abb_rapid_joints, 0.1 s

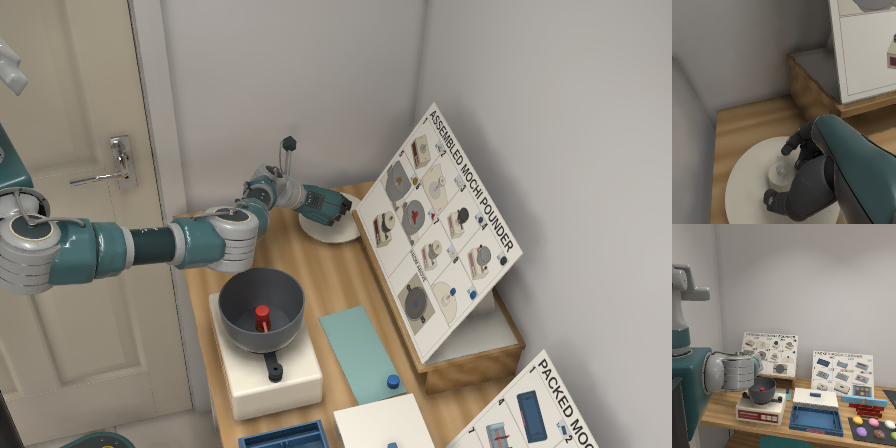R joints 71 7 -106 57 23 -55 150, 743 32 53, 49 40 -77, 63 -77 1, 30, tips 15 16 124, 15 78 125, 6 44 74, -10 40 66, -22 39 59. Torso joints 798. Base. Camera -43 -1171 1449, 39 58 -71, 85 -53 3
MoveAbsJ [71.1,7.5,-105.7,56.6,23.1,-55.0,149.8], vmax, fine, tool0;
g_MoveTo 29.9;
Set_thumb [15.1,16.0,124.4];
Set_index [15.2,77.9,125.4];
Set_middle [6.4,43.9,74.1];
Set_ring [-10.3,40.2,66.3];
Set_little [-21.8,38.9,59.3];
Set_torso [798.3];
Set_base [0.0,0.0,0.0];

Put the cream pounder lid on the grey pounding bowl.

MoveAbsJ [67.9,6.6,-103.1,53.2,19.9,-53.5,149.0], vmax, fine, tool0;
g_MoveTo 30.6;
Set_thumb [15.2,15.3,124.4];
Set_index [15.2,78.4,125.4];
Set_middle [6.4,43.9,74.2];
Set_ring [-10.4,40.2,65.8];
Set_little [-21.5,38.9,59.3];
